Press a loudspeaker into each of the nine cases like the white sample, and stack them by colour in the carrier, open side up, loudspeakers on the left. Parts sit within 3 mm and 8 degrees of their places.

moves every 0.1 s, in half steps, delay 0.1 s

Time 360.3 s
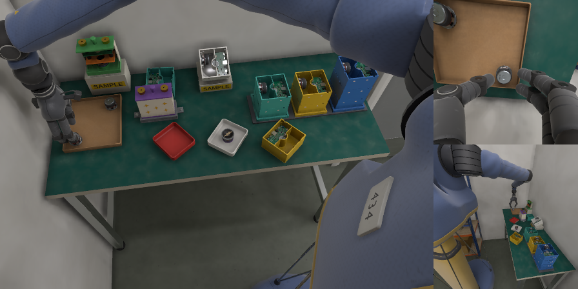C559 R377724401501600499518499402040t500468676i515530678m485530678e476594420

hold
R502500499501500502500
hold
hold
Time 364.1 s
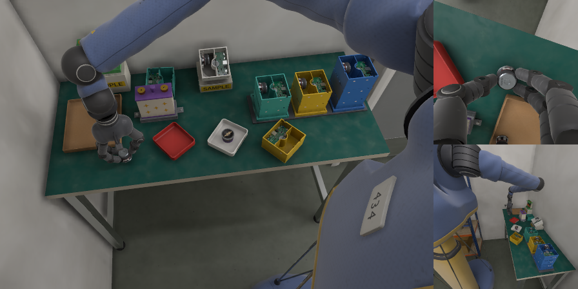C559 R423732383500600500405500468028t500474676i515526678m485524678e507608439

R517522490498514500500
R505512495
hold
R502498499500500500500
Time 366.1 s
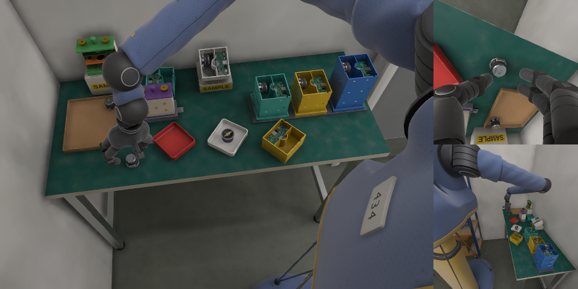C559 R426724379468594510416476452047t500465676i515534678m485534678e524608448

R505498487525476533500e564516517
R504500491521482525500e555518511
R502504492518484521500e556528507
R502504490518486521500e556534505
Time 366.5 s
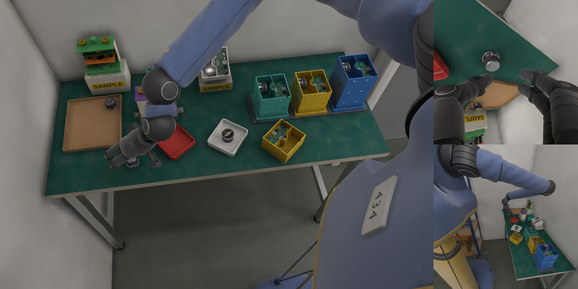C559 R425723377445582518432469434047t500465676i515534678m485534678e534611450

R504504493518486521500e551534502
R503506495518488521500e539532499
R501508494516490518500
R499508494516490518500e505530489
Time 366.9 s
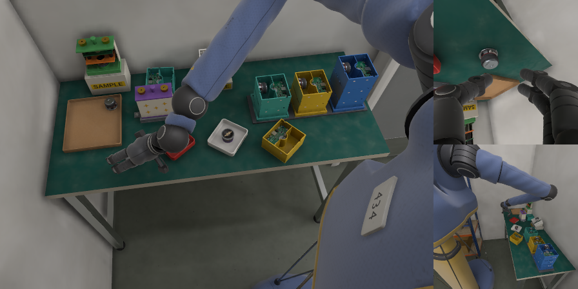C559 R425724376433571521443469424047t500465676i515534678m485534678e543618451

R500508492516490518500e504540484
R501510494518490519500e505554479
R501514494522488522500e503570468
R502518492526488522500e499578461
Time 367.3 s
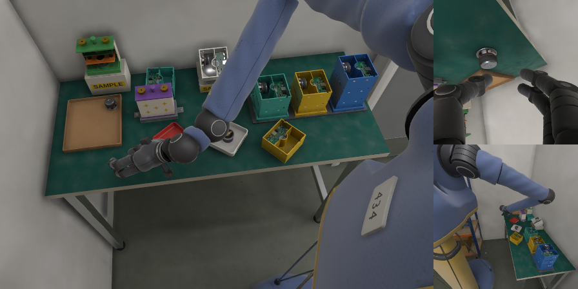C559 R425726375424561523452472417047t500465676i515534678m485534678e544625448

R501516494524492520500
R500512492519494517500
R501506494512496511500
R501502496507500506500
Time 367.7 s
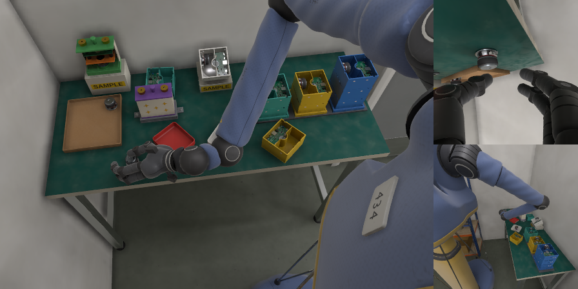C559 R425729374415547526461479410047t500465676i515534678m485534678e543637441

hold
R501498496501500502500
hold
hold
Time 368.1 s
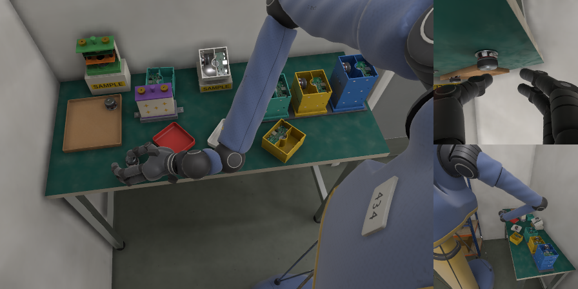C559 R425729374414544527462481409047t500465676i515534678m485534678e542640440

hold
hold
Rt500488501i500494501m500493500
Rt500487501i500490498
Rt500487501i500490498m500494500
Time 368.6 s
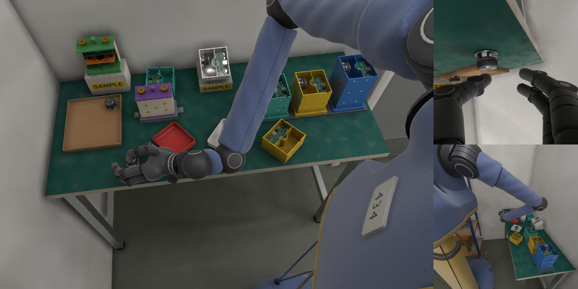C559 R424729374414544527462481409050t500459677i515532679m485531678e542640440

Rt500487500i500490497
Rt500487500i500490497
Rt500487499i500490497
Rt500491499i500490496
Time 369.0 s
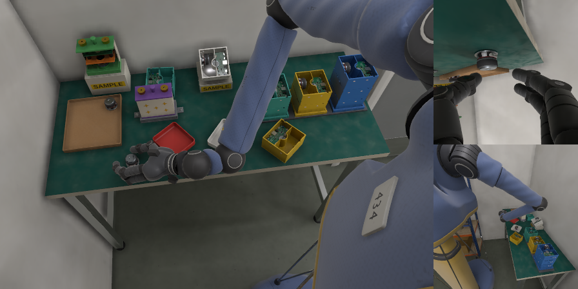C559 R424729374414544527462481409058t500443677i515519675m485527678e542640440

Ri500491496
Ri500492497
Ri500493498
Ri500493498
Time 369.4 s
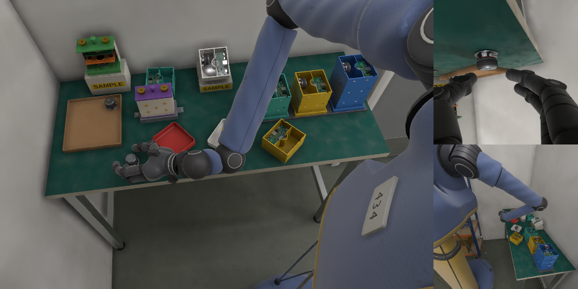C559 R424729374414544527462481409059t500436677i515508671m485527678e542640440

Ri500493498
Ri500493498
R500504498500502500500i500493498
R499510498500504500500
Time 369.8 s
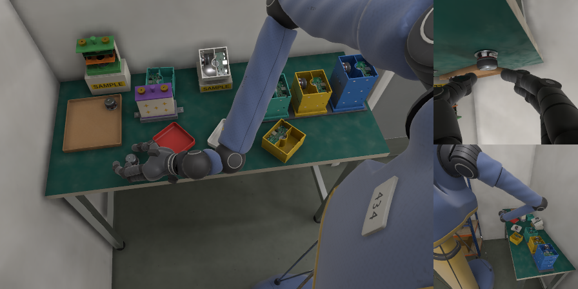C559 R424729374414544527462481409055t500436677i515500668m485527678e542640440

R499520498500504500500
R500524500500504500500
R502522500
R502514499
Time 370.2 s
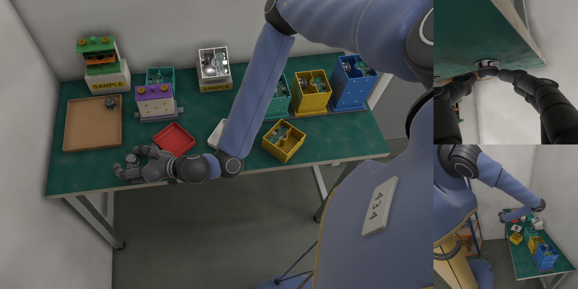C559 R424734374415544529460480411053t500436677i515496667m485527678e541643437

hold
hold
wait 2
Rt500512500
hold
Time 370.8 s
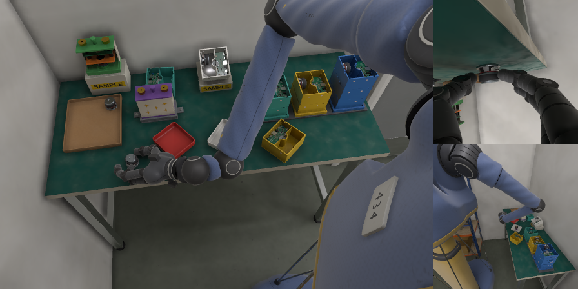C559 R424736374415544529459480411053t500436677i515496667m485527678e541644437

hold
Rt500508500
Rt500510500i500498498
Rt500512499i500496496
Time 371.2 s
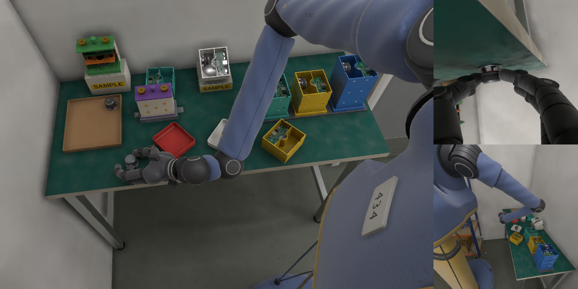C559 R424736374415544529459480411044t500446677i515498669m485527678e541644437

Rt500512499i500494496
Ri500491495
Rt500508499i500491495
hold
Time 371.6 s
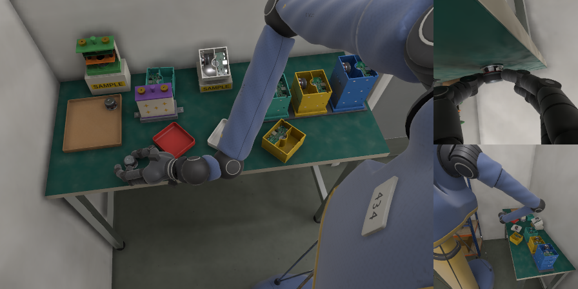C559 R424736374415544529459480411042t500450677i515501670m485527678e541644437

hold
R502490499
R505480497e500484510
R516468500497500497500
R533462502492500492500
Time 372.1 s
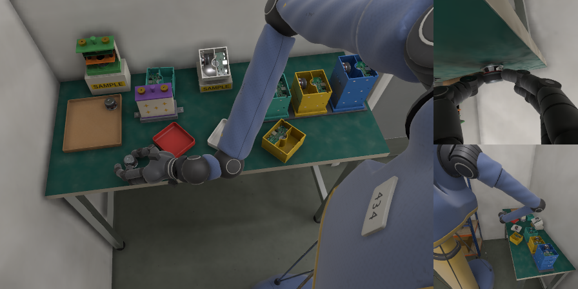C559 R424734374415544529460480411042t500450676i515501670m485527678e541643437

R554456507485498486500
R572454509480498481500
R587460512474498478500e587386568
R594464510473496477500e592376563
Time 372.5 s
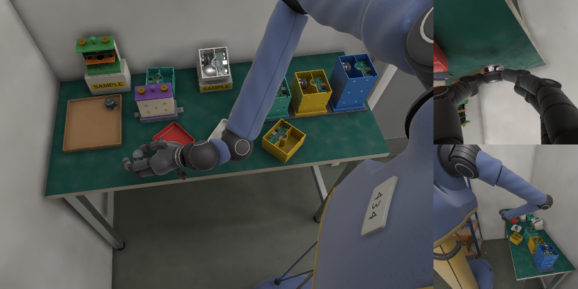C559 R435726376419554524458476413042t500450676i515501670m485527678e551631447

R596468512473496475500
R596470512471498473500
R600474513472498471500
R602474514470498470500
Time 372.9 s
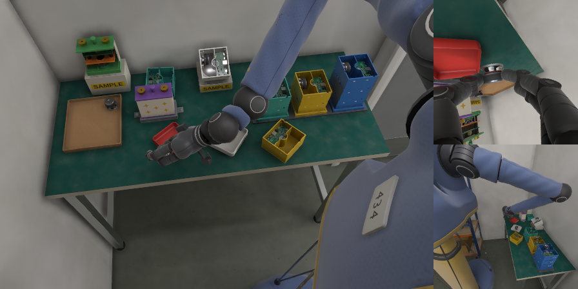C559 R454720378430570511454467418042t500450676i515501670m485527678e569608457

R604476514470498470500
R604478514470498470500
R604482514470498468500
R601484516470498468500
